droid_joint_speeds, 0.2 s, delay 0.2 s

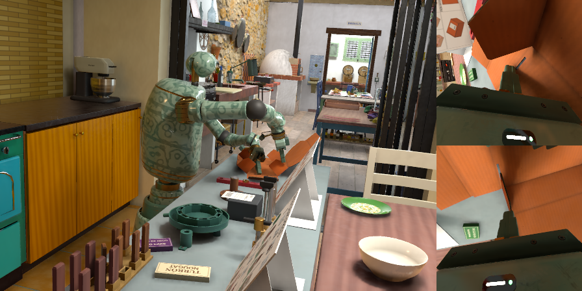R joints 112 24 -110 96 -117 71 -121, 577 -62 873, 29 15 -95, 4 98 17, 0. L joints 49 26 -59 107 78 -64 94, 465 -44 796, 15 -76 -63, -24 59 -77, 0. Torso joints 231. Base. Camera 227 -2148 1372, 1 98 -21, 100 0 7

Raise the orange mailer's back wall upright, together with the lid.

[-0.01, 0.08, -0.06, 0.44, -0.26, 0.01, 0.42, 1.00, 0.00, 0.00, 0.00, 0.00, 0.00, 0.00, 0.00, 1.00, 0.000, 0.000, 0.000, 0.00]
